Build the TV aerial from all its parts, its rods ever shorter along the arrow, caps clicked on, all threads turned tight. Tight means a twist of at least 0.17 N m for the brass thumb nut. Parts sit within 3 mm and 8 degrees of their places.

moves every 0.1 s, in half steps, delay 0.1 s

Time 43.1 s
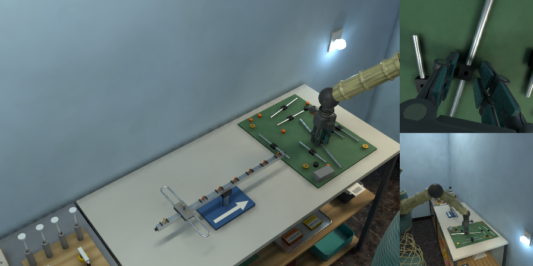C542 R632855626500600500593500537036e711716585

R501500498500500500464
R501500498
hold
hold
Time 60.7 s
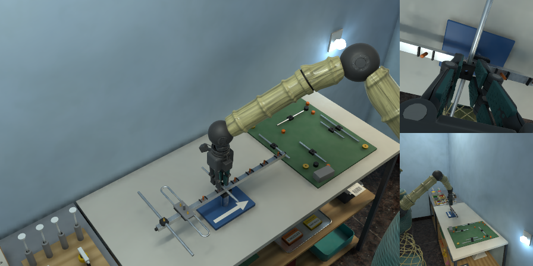C542 R518822532500600500579500561021e620700542

R501522498
R498524499
R498524499
R500514500
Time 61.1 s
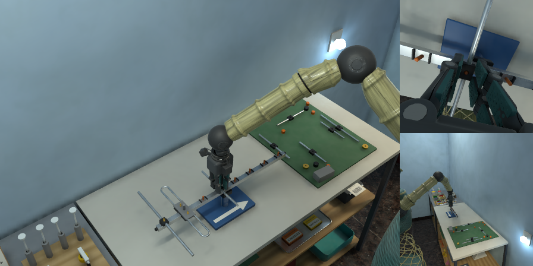C542 R518827532500600500579500561021e618703543

hold
hold
R501500498
hold
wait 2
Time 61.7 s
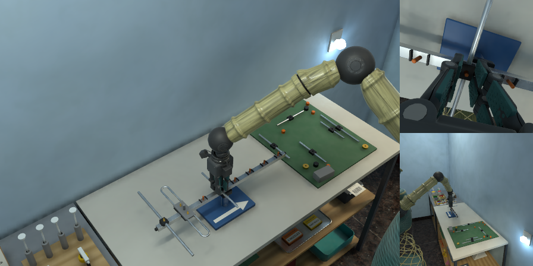C542 R518828531500600500579500561021e618703543

R500502500
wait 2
R500502500500498500514
hold
R500502500500500500500
hold
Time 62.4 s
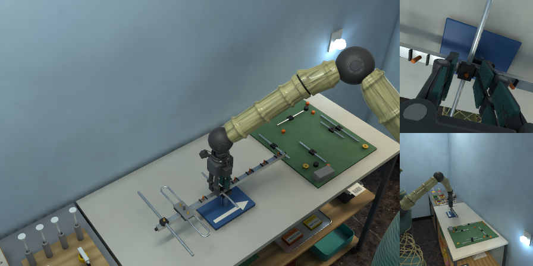C542 R518828532500600500579500561035e618703543

R501486498
R501468498
R508450509
R518440524e540474514
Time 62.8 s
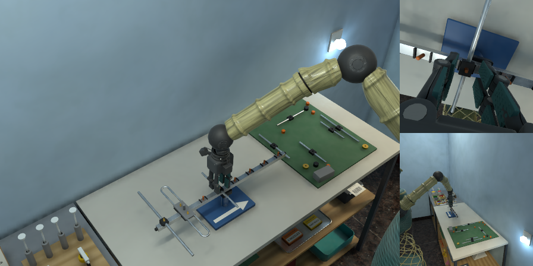C542 R519822532500600500579500561035e621700543

R533454545e550480527
R549486568e551492538
R556510581e551500546
R557522581e549506548
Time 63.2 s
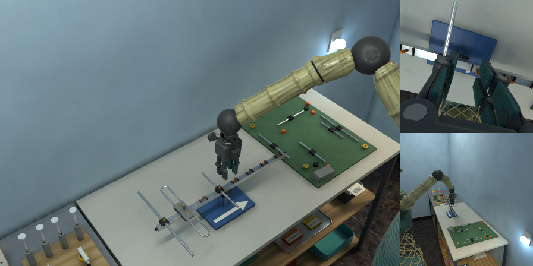C542 R529817546500600500579500561035e632697551

R557526581e547510545
R558526579e548512543
R558526579e546512541
R556528579e545514540
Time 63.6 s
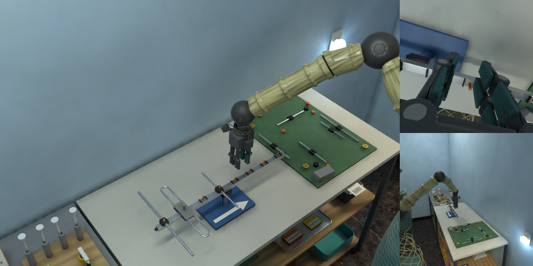C542 R541823564500600499579500561035e643700561

R556530579e545518538
R556530579e545520538
R556530579e546520536
R556530579e544520536
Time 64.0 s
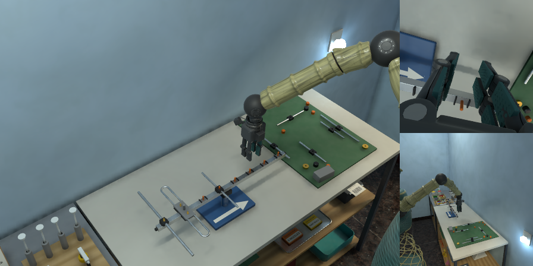C542 R554830582500600499579500561035e653704570

R557532577e542524533
R556532579e542524533
R556532579e543526531
R556530579e544526529
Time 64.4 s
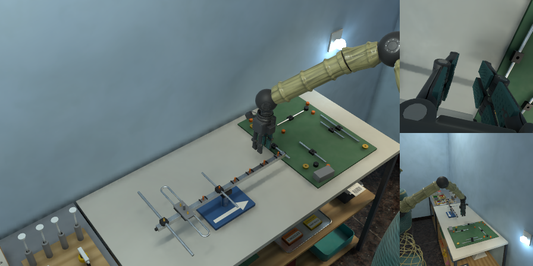C542 R566837599500600499579500561035e663710577

R557530577e542528529
R555528574e540528528
R548526564e533526522
R534520547e523520515
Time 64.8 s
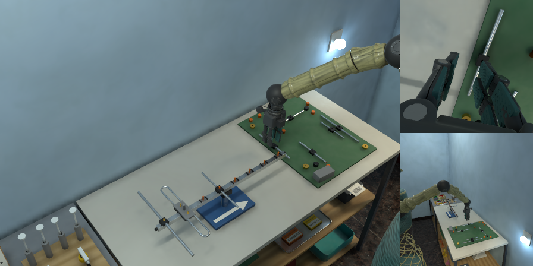C542 R578844616500600499579501561035e672717584

R517508528e512510508
R507500510e505502504
Re500500500
R499500498
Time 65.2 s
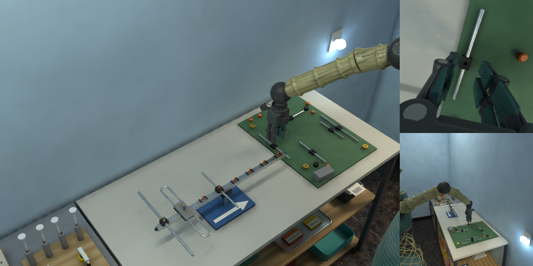C542 R581845620500600500579500561035e674718585

hold
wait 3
R499498498
hold
hold
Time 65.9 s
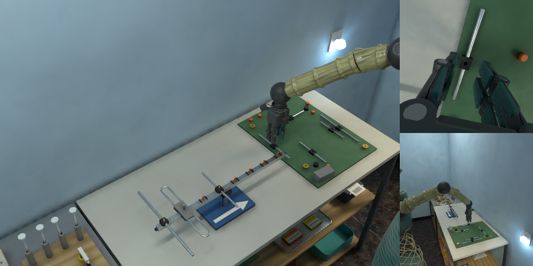C542 R581845619500600500579500561035e673718585

hold
R501514498
R501528498
R501536498
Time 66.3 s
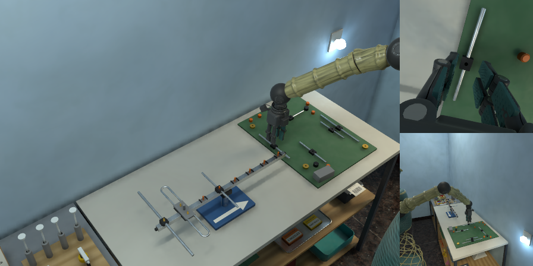C542 R581848619500600500579500561035e672720585

R500534500
R500528500502502501500
R499522498e496514505
R499512498500500500500e500512506
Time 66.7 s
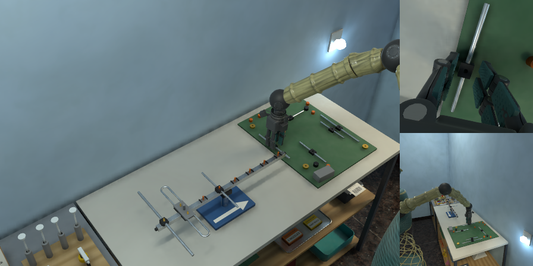C542 R580855619500600500579500561035e670723586

R500504500
hold
R501498498500500500465
R501498498
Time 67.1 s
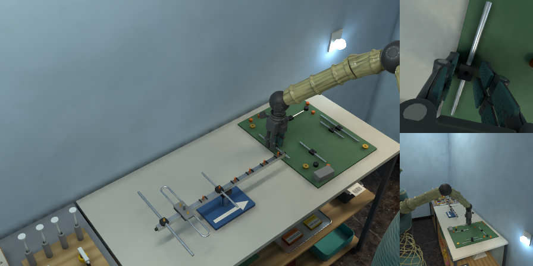C542 R581855619500600500579500561031e670723586

hold
hold
hold
hold
R500478500
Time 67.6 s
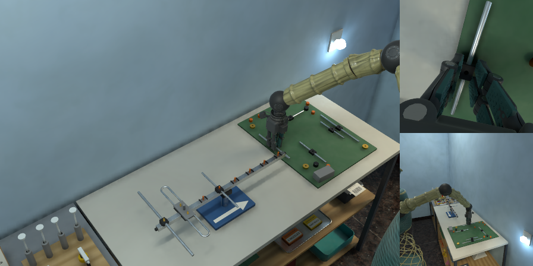C542 R581855619500600500579500561021e670723586

R499454498
R495430490
R489418482e518460482
R480408469e515454477
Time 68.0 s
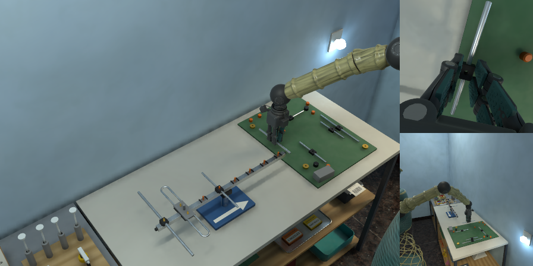C542 R579841617500600500579500561021e673716583

R474406459e506450473
R465412448e494450469
R456422435e485456466
R450438427e475460466
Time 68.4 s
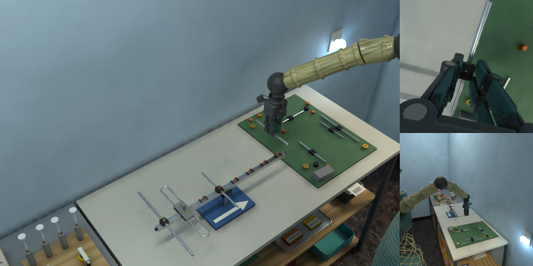C542 R572822606500600500579500561021e673705576

R446450420e468464466
R444462415e460470467
R442474412e454476466
R439484409e449480466
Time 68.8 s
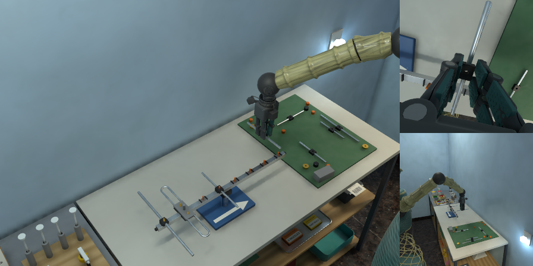C542 R560814588500600500579499561021e664698568

R439492409e446484465
R439496409e444486465
R439500409e442490464
R440500412e442492462
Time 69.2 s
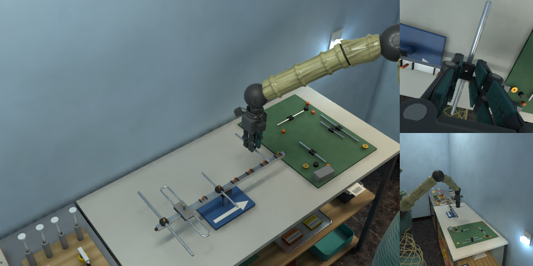C542 R547813568501600500579499561021e651694560

R444500415e446494463
R455498433e458496471
R470498454499498502500
R486500477
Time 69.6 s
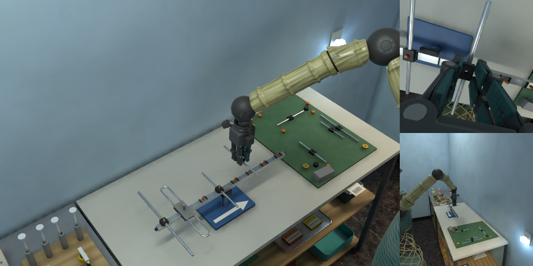C542 R537813552500600500579500561021e641693553

hold
hold
R500498500
R499500496
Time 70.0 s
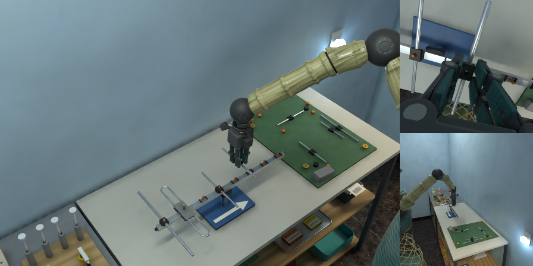C542 R536813552500600500579500561021e640693553

R495510482
R489524468
R484532462
R485536464
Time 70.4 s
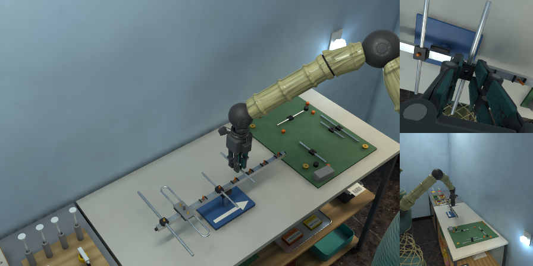C542 R534817546500600500579500561021e636694550

R492530479e480514498
R498524493
R501518498
R501520498
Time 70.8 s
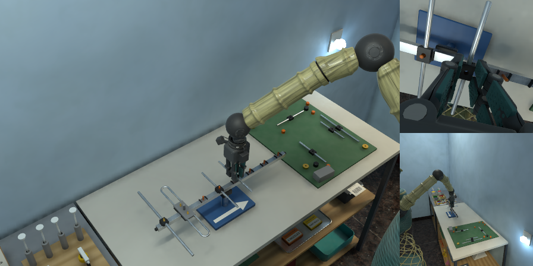C542 R533823543500600500579500561021e632696550

R500524500
R500526500
R500516500
hold
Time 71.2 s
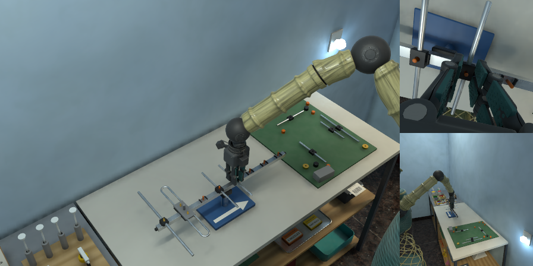C542 R533828543500600500579500561021e630698550

hold
R500500500500500500514
R500500500
hold
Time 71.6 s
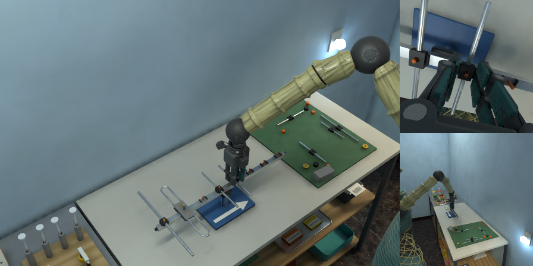C542 R533828543500600500579500561035e630698550

hold
R501494498
R500476500
R501454502500502500500e521484500
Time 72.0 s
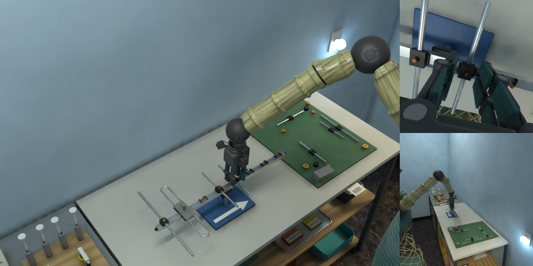C542 R533826543500600500579500561035e631697550

R514444523500512500500e536478504
R530448548500524500500e545474509
R543470573500530500500e549482518
R551498588500532500500
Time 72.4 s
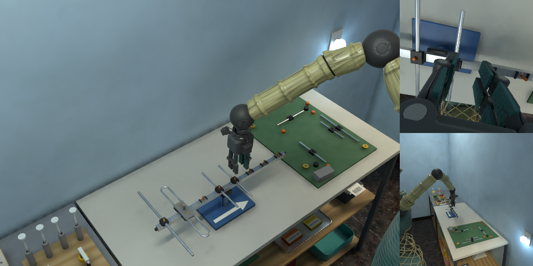C542 R539816553500600500587500549035e640692552

R554514593498534499500
R556518593499534498500e538506528
R556520593501532498500e535508529
R554520593502532501500e534508527
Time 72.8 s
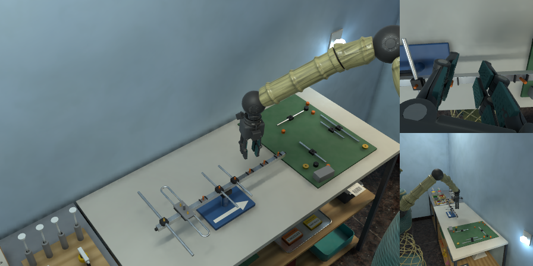C542 R551819574500600499597500525035e649693559

R552522592502532501500e530510525
R553524590501532498500e528514525
R555524591501532498500e526514524
R555524591502534499500e524516524
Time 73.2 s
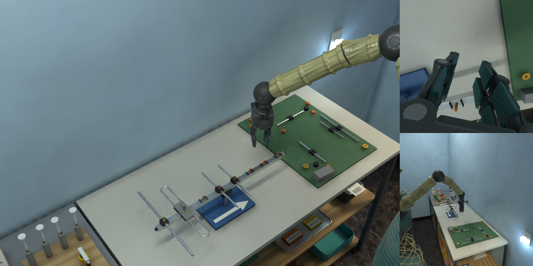C542 R563825595500600499600500500035e656697565

R553524590502534501500
R553526590500532500500
R552524592500532500500e521524527
R553526590502532499500e521526527
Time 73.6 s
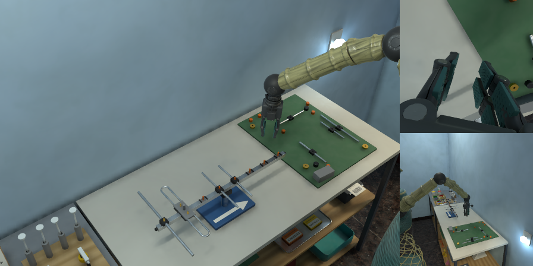C542 R575830615500600499597500474035e662702571

R555526591502532499500
R553524590502532501500
R553524590502534501500
R553526588500534500500e516538530
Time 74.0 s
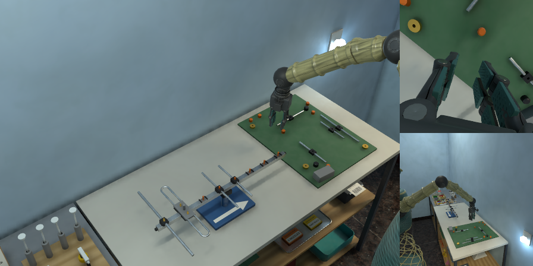C542 R587836636500600500587500451035e665708577

R553524590500532500500e516540530
R554526593502532499500e512542529
R553524590502532499500
R551524584502530501500
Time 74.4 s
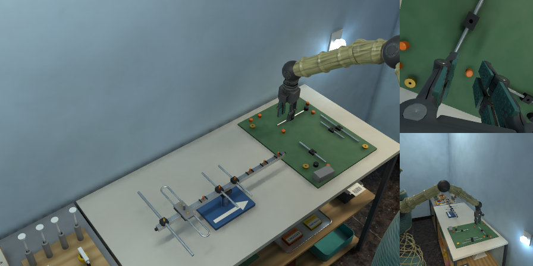C542 R599842656500600499572500431035e669718584

R539518566502524501500
R528512546502518501500
R512504522
hold
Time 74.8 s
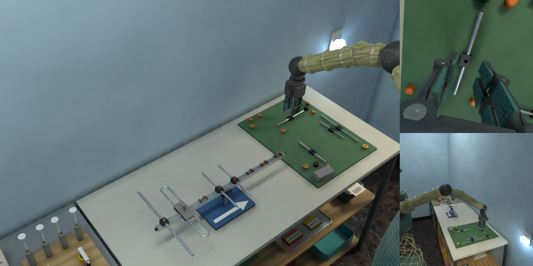C542 R605845668499600500562500421035e669724587

hold
hold
R500514500
R500528500500502500500
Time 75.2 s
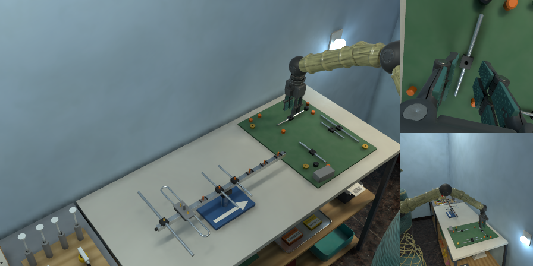C542 R605846668500600500562501421035e669725587

R500534500
R500532500e493522508
R501528498e498520508
R501524498e498516506
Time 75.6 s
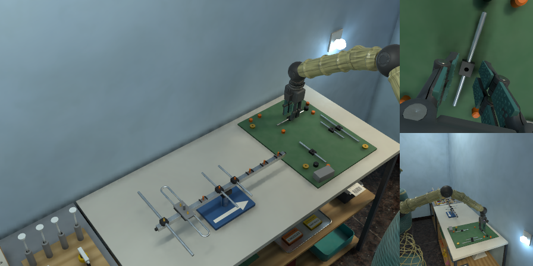C542 R605854668500600500561500421035e668729588

R499512498e499508504
R498502499
hold
R501498498501500498465
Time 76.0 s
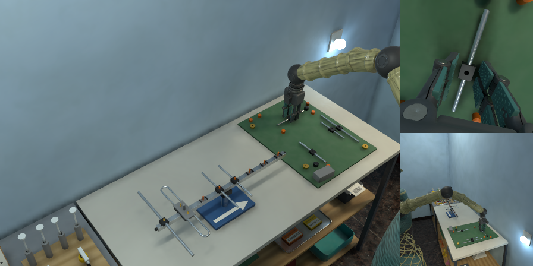C542 R605855668500600500561500421035e667731589

hold
R501498498500500500500
hold
hold
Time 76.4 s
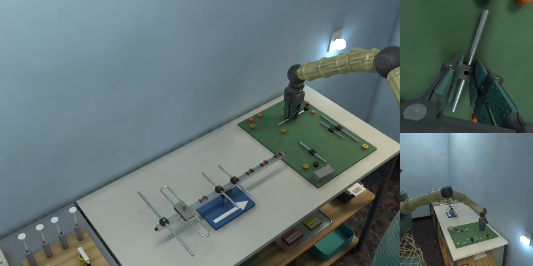C542 R605855668500600500561500421021e667730589

R498498499
hold
hold
hold
R499478498
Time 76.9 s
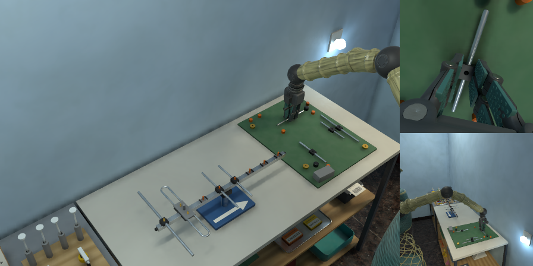C542 R605855668500600500561500421021e667730589

R496456491
R483446466500494500500
R468452439500484500500e502450478
R458456421501472498500e501448475
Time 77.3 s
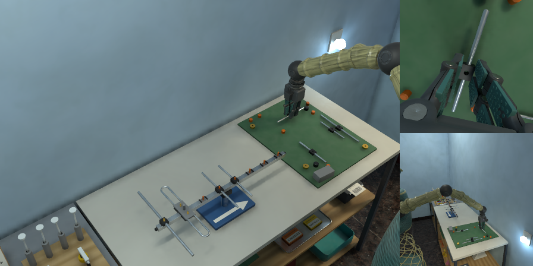C542 R603847663500600500564501423021e668721585

R454460414498464499500
R452462409498460499500
R452464409498458499500
R452462409500458500500e501460475
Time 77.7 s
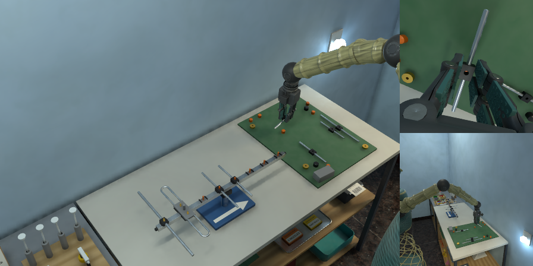C542 R593838644500600501583500444021e667710578

R452462407500458500500e502464478
R454462409498458499500
R452464409498460499500
R450464408498460499500e492472477
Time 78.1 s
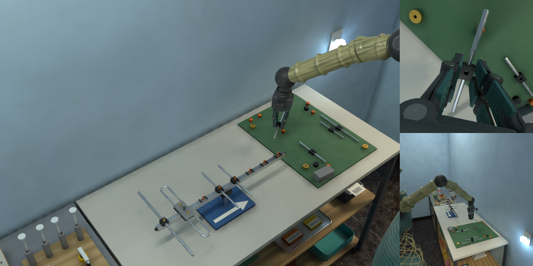C542 R582830623500600501596500473021e666701572

R452462409500458500500e495474480
R454464409498458501500
R454466409498458499500
R452466409498460499500e486482477
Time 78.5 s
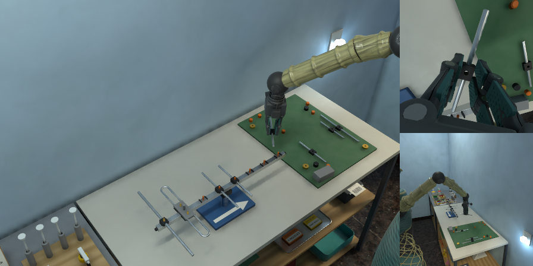C542 R572822603500600500600500505021e664695567

R450468406500460500500e485486481
R450472406500458500500
R450474406498458499500
R450478408498460501500e476492483
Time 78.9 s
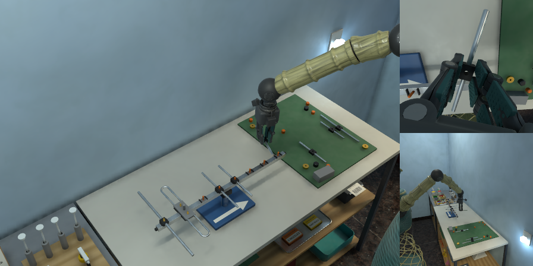C542 R561816582501600501593499536021e659692562

R453482411499462502500e475496486
R464490429500470500500e478500489
R475496451498480499500e481502492
R486498475498490499500
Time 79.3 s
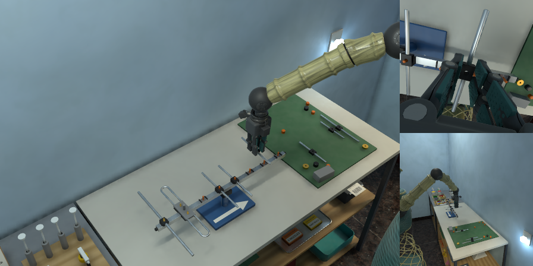C542 R552813565500600501581499559021e654691558

hold
hold
hold
hold
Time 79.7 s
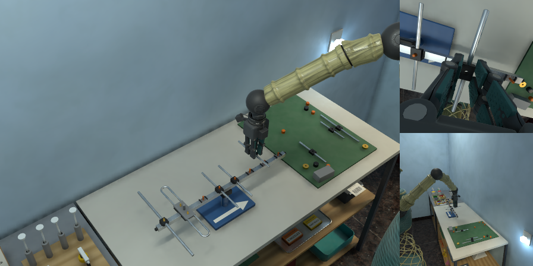C542 R551812563500600500579500561021e653691558

hold
R500500500
hold
R500502500
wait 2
